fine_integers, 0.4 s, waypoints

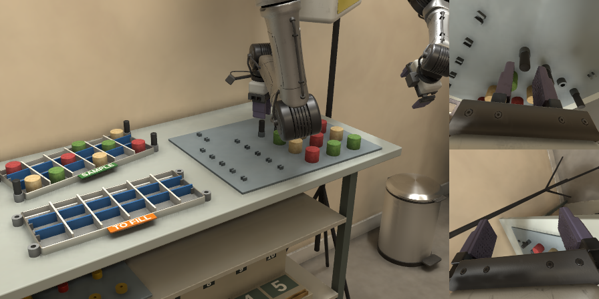R -250 -231 159, 37 -62 -69, -49 50 -71, 94. L 154 -36 88, 0 0 -100, -2 -100 0, 30. Base. Camera -386 1356 644, 39 -82 -42, -90 -43 0
-24977,-23076,15935,-9488,25959,-11588,9400,15379,-3613,8787,-31401,347,-43,3013,0,0,0

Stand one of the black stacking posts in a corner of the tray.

-24992,-23056,15937,-9485,25959,-11578,9400,15342,-3866,8536,-31433,363,-40,3013,-1,1,3
